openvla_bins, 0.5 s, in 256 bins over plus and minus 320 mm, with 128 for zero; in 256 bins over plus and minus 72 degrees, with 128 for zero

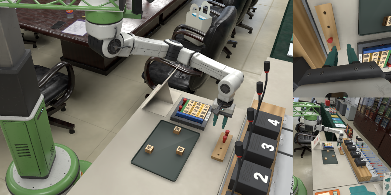R 343 125 1401, -4 79 61, -90 -28 32, 32. Base. Camera 1042, 3 -80 -61

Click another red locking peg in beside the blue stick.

138 139 121 128 128 128 86 128 128 128
